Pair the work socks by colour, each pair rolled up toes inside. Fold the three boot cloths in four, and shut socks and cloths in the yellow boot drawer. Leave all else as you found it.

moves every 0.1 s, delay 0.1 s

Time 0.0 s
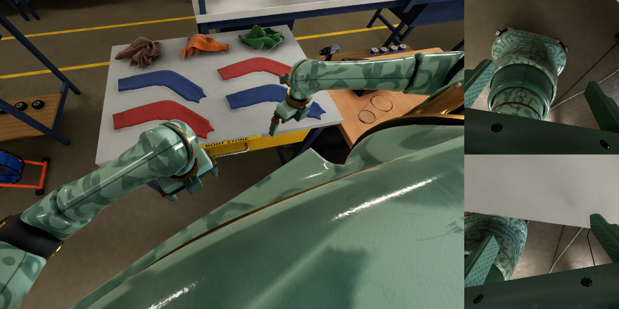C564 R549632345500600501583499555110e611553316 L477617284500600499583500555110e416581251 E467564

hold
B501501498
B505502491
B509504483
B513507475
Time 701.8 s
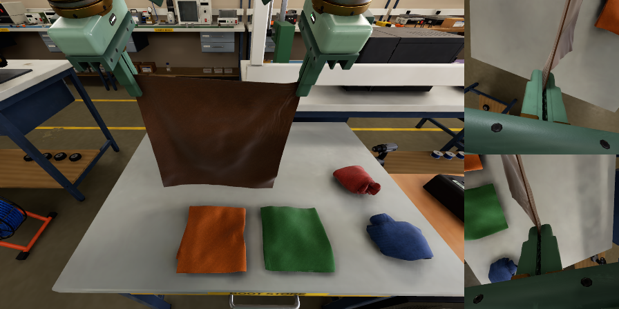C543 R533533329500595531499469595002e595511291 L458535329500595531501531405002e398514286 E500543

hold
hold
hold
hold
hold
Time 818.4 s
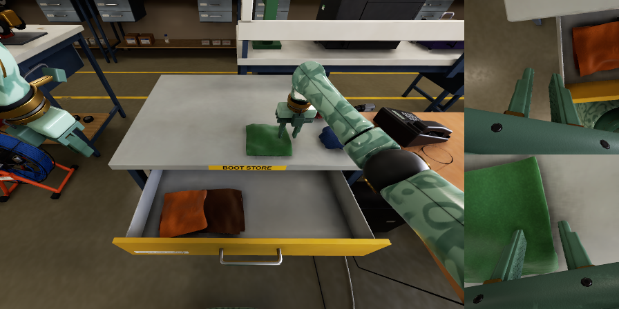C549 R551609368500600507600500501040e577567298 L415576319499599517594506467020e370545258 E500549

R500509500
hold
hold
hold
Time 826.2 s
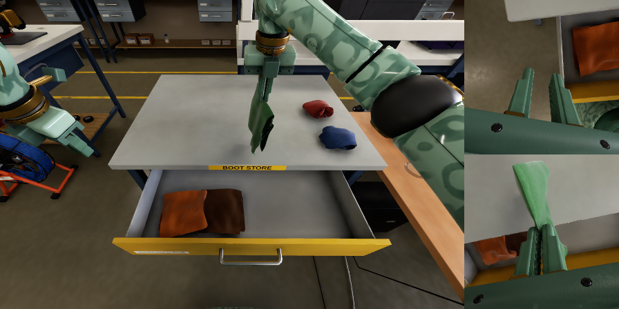C549 R522566360500600505600500501005e567536306 L415576319499599517594506467020e370545258 E500549

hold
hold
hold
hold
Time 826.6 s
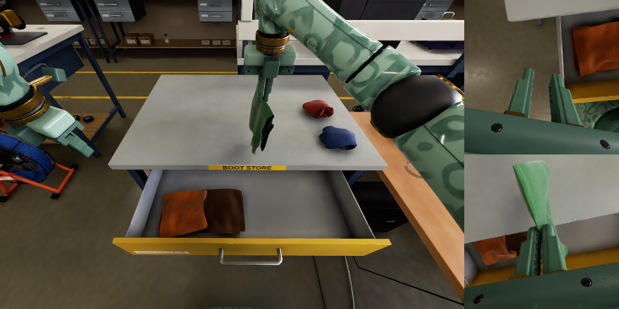C549 R522566360500600505600500501005e567536306 L415576319499599517594506467020e370545258 E500549

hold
R503499493
R507499486499500500500
R511499480
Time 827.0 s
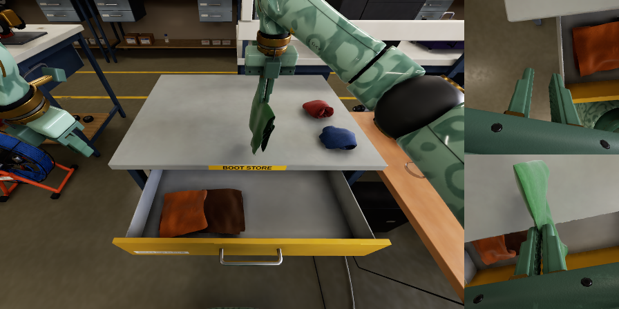C549 R524566357500600505600500501005e571537305 L415576319499599517594506467020e370545258 E500549

R513500475
R515500472498499500500e533493493
R517500472
R518500473497500500500
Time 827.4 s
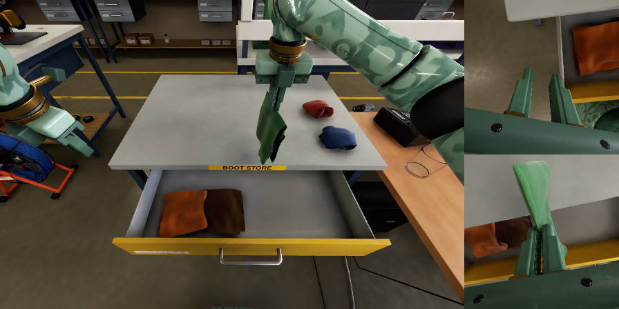C549 R529566348500600505600500501005e581536303 L415576319500599517594506467020e370545258 E500549

R518500474
R519500475498500500500
R520500476498500500500
R521500477498500500500
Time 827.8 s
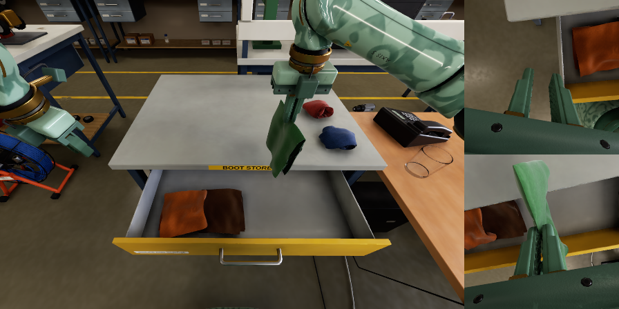C549 R537566337500600503600500501005e594534299 L415576319500599517594506467020e370545258 E500549

R521501477
R522503479
R523505480499500500500e523506485
R524506481498500500500e521508485
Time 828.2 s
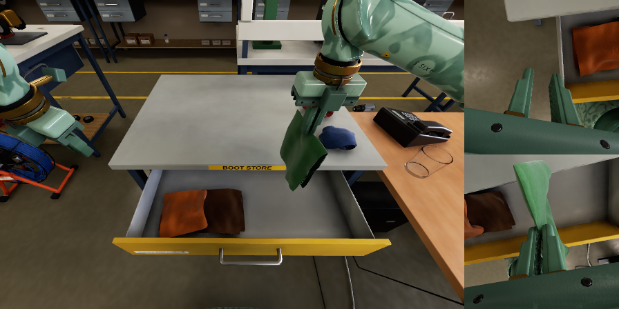C549 R546568328500600502600500501005e605534293 L415576319500599517594506467020e370545258 E500549

R524508482
R524509483
R523511484
R522513485499500500500
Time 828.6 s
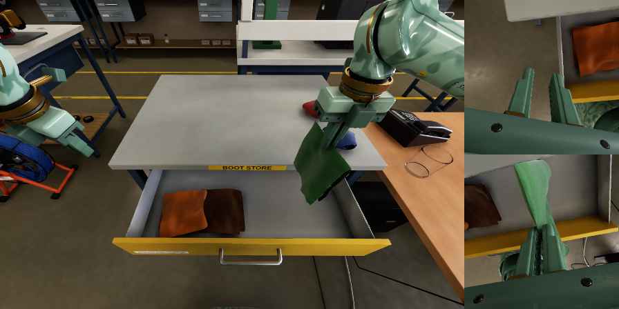C549 R558572320500600501600500501005e617538283 L415576319499599517594506467020e370545258 E500549

R521516487
R518520491
R515524494
R511527496
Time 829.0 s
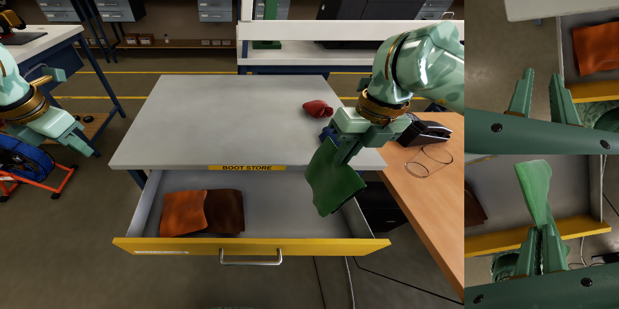C549 R566581316499600500600501501005e624544276 L415576319499599517594506467020e370545258 E500549

R508527497
R505521498
R503514499e501512496
R502507499
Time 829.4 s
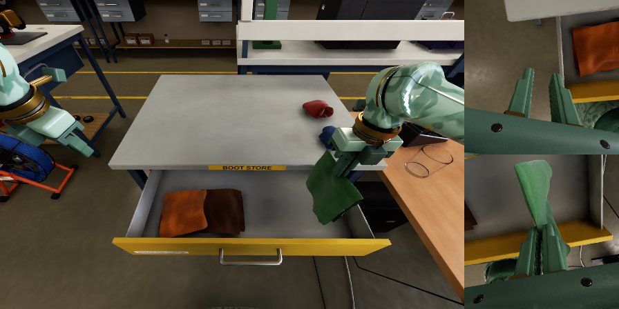C549 R568590315500600500600500501005e625550272 L415576319499599517594506467020e370545258 E500549

hold
R500499500
hold
hold
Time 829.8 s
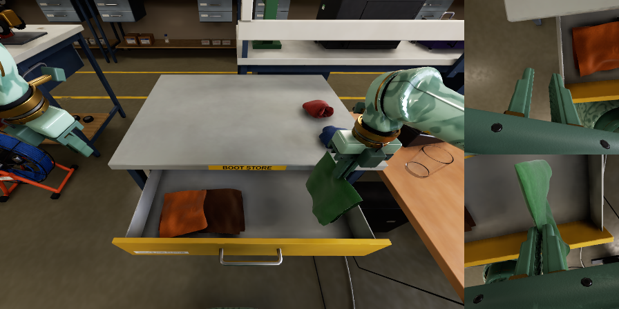C549 R569591315500600500600500501005e625551272 L415576319499599517594506467020e370545258 E500549

hold
hold
hold
hold
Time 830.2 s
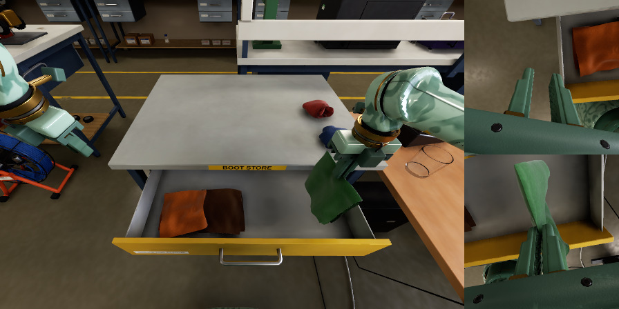C549 R569591315500600500600500501005e625551272 L415576319499599517594506467020e370545258 E500549

hold
hold
hold
hold
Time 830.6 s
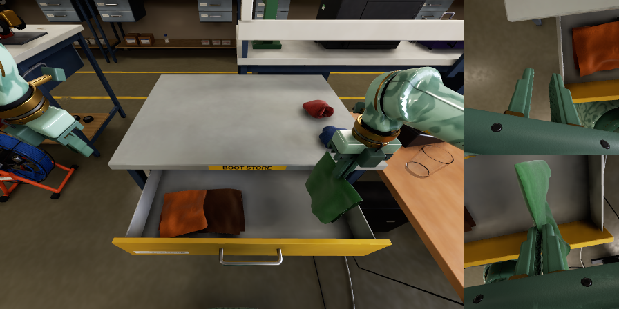C549 R569591315500600500600500501005e625551272 L415576319499599517594506467020e370545258 E500549

hold
hold
hold
hold
hold
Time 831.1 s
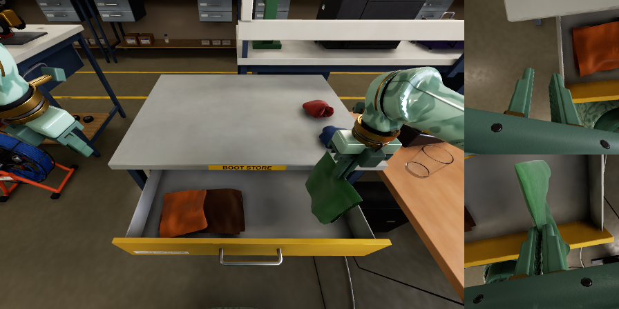C549 R569591315500600500600500501005e625551272 L415576319499599517594506467020e370545258 E500549

hold
R500504500
R499509500
R497514500
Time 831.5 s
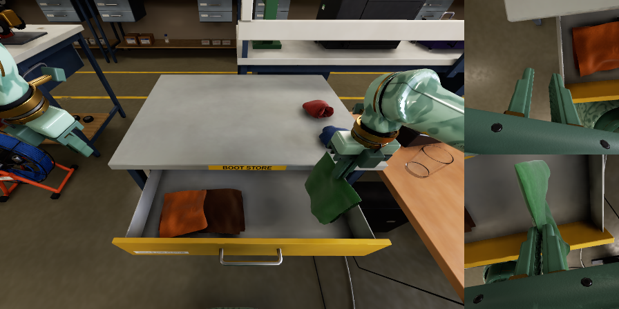C549 R568593315500600500600500501005e625552272 L415576319499599517594506467020e370545258 E500549

R495517500
R492518499
R489516499
R487514499500500499500
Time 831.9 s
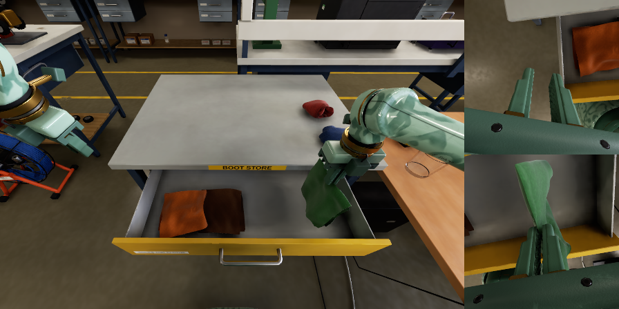C549 R565601315500600500600500501005e623556273 L415576319499599517594506467020e370545258 E500549

R487513500500500498500
R486513500500500497500
R486512499500500496500
R486512499500500496500
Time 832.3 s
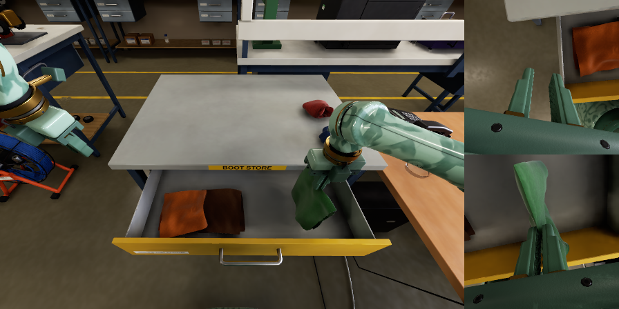C549 R560606315503600499600497501005e620559276 L415576319499599517594506467020e370545258 E500549

R486512499501500496500
R486512499501499495500
R486512499500499494500e482508512
R487511500500500494500e481508512
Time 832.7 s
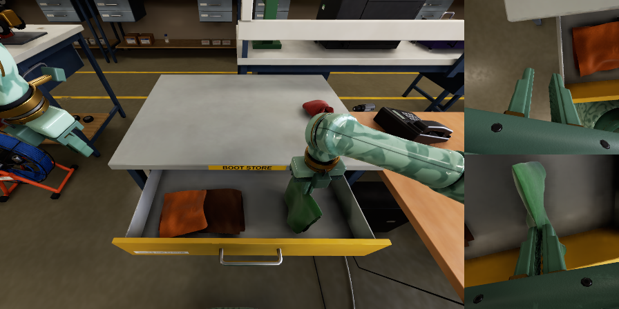C549 R554612315511599500599489501005e613562282 L415576319499599517594506467020e370545258 E500549

R487512500500500493500
R487512499500500493500
R487511499501500494500
R487511499501500494500
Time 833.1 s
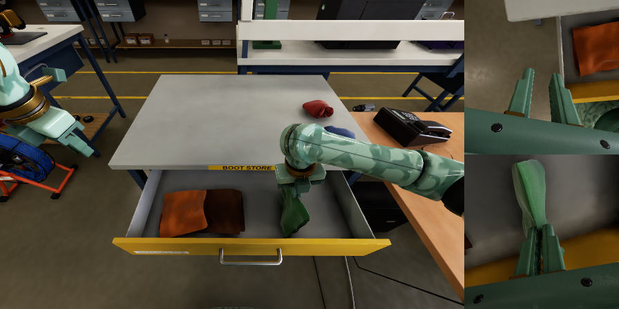C549 R547618315521598500598479501005e603565288 L415576319499599517594506467020e370545258 E500549

R487512500500500493500
R487512500500500493500
R487512499500500493500
R487512499500500493500
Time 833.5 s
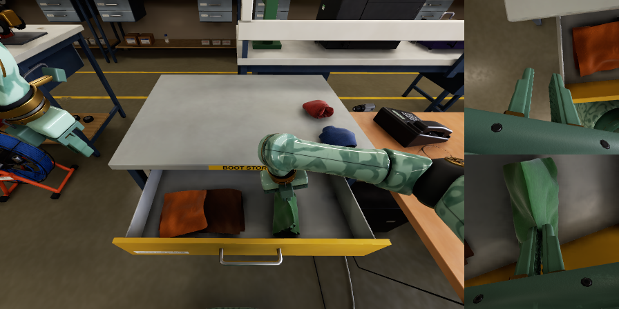C549 R542623315530595500595470501004e596566292 L415576319499599517594506467020e370545258 E500549

R487512500501500494500
R487512500501499494500
R486512499500499493500
R486511499500500493500
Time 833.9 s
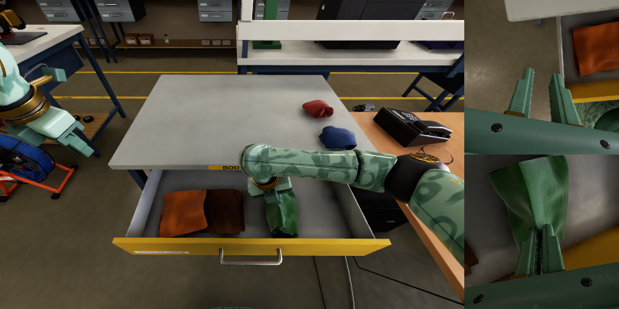C549 R535629315541591500591459501004e582568297 L415576319499599517594506467020e370545258 E500549

R487511500500500494500
R487512500500500494500e475508501
R487512499501500494500e474509500
R487512499501500494500
